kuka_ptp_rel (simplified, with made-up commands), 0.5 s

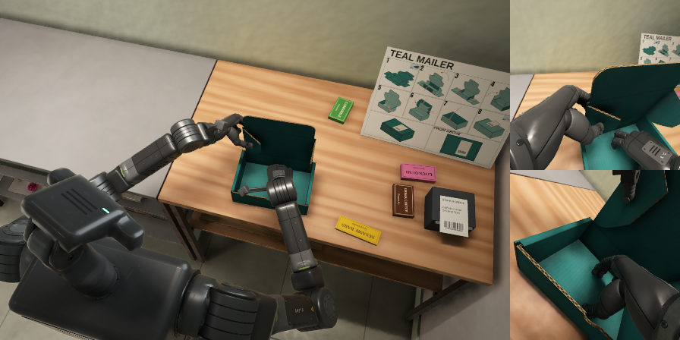R joints 20 31 -25 109 27 -73 15, 472 -192 797, 1 0 -100, 95 30 1, 63, tips 15 8 124, 24 85 125, 6 86 125, -10 40 66, -21 39 60. L joints 46 7 -47 94 25 -65 73, 540 -103 941, 5 -67 -74, -100 -7 0, 15, tips 15 -29 123, 24 -59 124, 6 -60 124, -9 -39 59, -22 -41 53. Torso joints 295. Base. Camera -88 -335 1969, 45 16 -88, 28 -96 -4

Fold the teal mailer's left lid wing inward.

R: GRIP(48.1)
L: PTP_REL {A1 -1.21, A2 1.92, A3 0.54, A4 3.23, A5 0.43, A6 -1.05, A7 0.15}
L: GRIP(48.6)
L: SET_thumb({thumb_x 0.1, thumb_y 15.2, thumb_z 0.7})
L: SET_index({index_x 0.0, index_y -8.5, index_z 1.2})
L: SET_middle({middle_x 0.0, middle_y -9.6, middle_z 1.3})
L: SET_ring({ring_x -0.7, ring_y 0.1, ring_z 2.5})
L: SET_little({little_x 0.6, little_y 1.2, little_z 3.7})
